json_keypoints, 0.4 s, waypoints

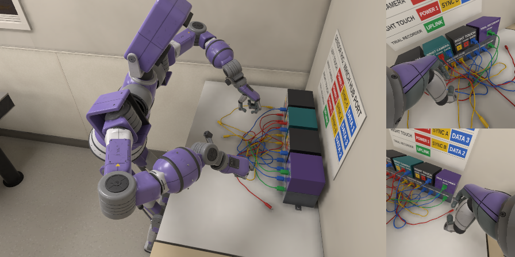R 447 -179 193, 2 34 -94, 100 6 5, 12, tips 17 28 107, 17 66 108, 7 43 74, -10 40 66. L 464 209 143, -3 -27 -96, -99 11 0, 10, tips 17 -29 106, 18 -65 107, 7 -44 74, -10 -40 66. Base. Camera 446 -852 1041, -17 70 -69, 98 20 -3
{"right": {"points": [444.3, -220.7, 305.8, 431.2, -180.4, 192.4, 462.7, -178.4, 193.9], "thumb": [17.0, 28.1, 106.6], "index": [17.3, 66.2, 108.2], "middle": [6.6, 43.1, 73.7], "ring": [-10.0, 39.9, 66.0]}, "left": {"points": [467.0, 242.0, 258.2, 448.6, 210.9, 142.8, 478.5, 207.5, 142.8], "thumb": [17.1, -29.1, 106.4], "index": [17.5, -64.8, 107.4], "middle": [6.6, -43.6, 74.0], "ring": [-9.8, -40.1, 66.1]}, "base": [0.0, 0.0, 0.000]}

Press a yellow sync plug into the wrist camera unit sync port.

{"right": {"points": [444.3, -220.6, 305.6, 431.0, -180.4, 192.2, 463.0, -178.4, 193.7], "thumb": [17.0, 28.0, 106.6], "index": [16.9, 66.3, 108.2], "middle": [6.6, 43.3, 73.6], "ring": [-10.1, 39.9, 66.1]}, "left": {"points": [454.9, 225.5, 247.1, 421.5, 205.1, 132.7, 445.8, 187.7, 132.6], "thumb": [17.1, -28.9, 106.4], "index": [17.2, -64.8, 107.3], "middle": [6.6, -43.7, 73.7], "ring": [-9.7, -40.0, 65.9]}, "base": [0.0, -0.3, 0.000]}
